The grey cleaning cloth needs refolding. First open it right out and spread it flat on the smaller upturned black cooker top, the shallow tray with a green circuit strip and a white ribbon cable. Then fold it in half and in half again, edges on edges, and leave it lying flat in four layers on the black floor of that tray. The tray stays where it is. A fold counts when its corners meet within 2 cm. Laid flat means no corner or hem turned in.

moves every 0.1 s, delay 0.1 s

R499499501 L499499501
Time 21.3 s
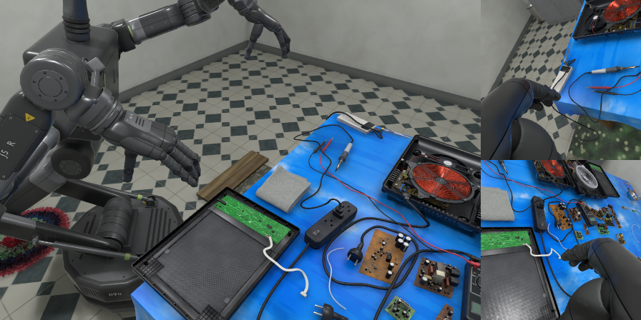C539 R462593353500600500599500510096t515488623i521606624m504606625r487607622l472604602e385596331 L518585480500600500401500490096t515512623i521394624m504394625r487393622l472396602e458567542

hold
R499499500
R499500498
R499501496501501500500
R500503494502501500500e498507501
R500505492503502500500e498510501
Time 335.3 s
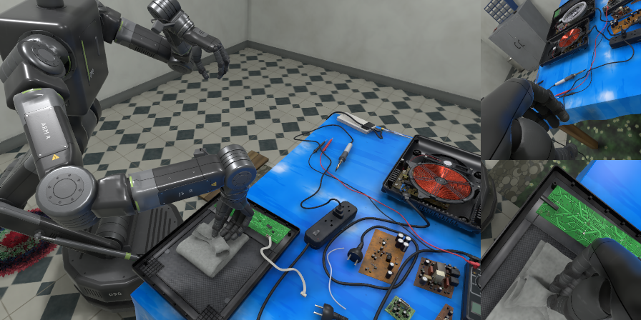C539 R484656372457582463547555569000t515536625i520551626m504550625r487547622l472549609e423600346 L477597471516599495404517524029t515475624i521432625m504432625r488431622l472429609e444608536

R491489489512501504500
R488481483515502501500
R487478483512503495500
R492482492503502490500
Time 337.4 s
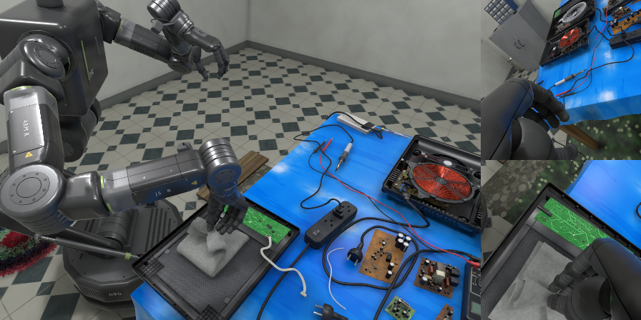C539 R483647370463589474552543574000t515536625i520552626m504550625r487547622l472549609e415594340 L477596471517598495404517524029t515475624i521432625m504432625r488431622l472429609e444608536

R509527514490498508500
R504520509490498503500
R501508504
hold
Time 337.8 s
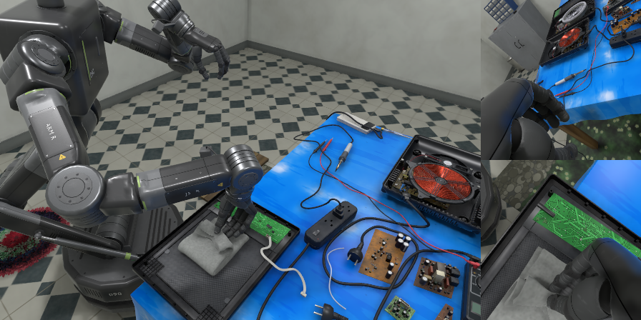C539 R486656374454582465545555570000t515536625i520552626m504550625r487547622l472549609e426601348 L478597471516599495404517523029t515475624i521432625m504432625r488431622l472429609e444608536

hold
hold
R499499502496500495500t502519493i500490496m500498498r500502500l500502500
R499499503494500490500t501508496i501502500m500506500r499510501l499507500
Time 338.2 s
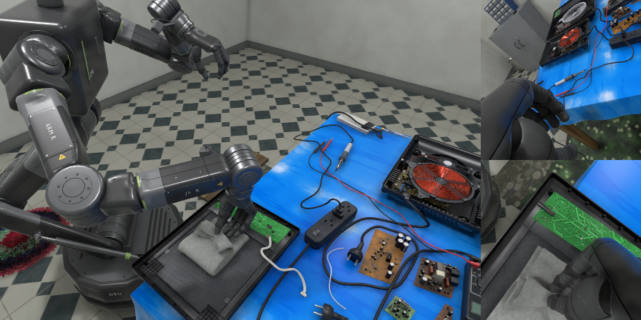C539 R486655373455582465545555570000t515536625i521551626m504550625r487547622l472549609e426601349 L477597471517599495404517524029t515475624i521432625m504432625r488431622l472429609e444608536

R500498505498501489500t500495498i500511500m500514500r500514500l499518501
R502497505505501492500t499489499i499514500m500515500r500515500l500518500
R503497504t500486500i499517499m500512500r501509499
Rt500492501i500508499r500508500
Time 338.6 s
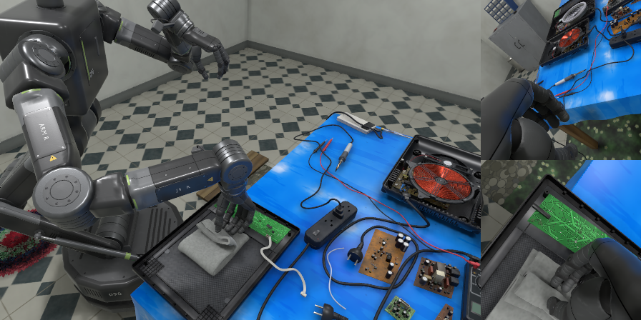C539 R487655375465587465553550569018t515531624i521563626m504564625r487562622l471567610e422601346 L477597471517599495404517524029t515475624i521432625m504432625r488431622l472429609e444608536

Ri500502499m500502500r500505500
Rt500501501i500498500l501501500
Rt500501500i500498500
hold
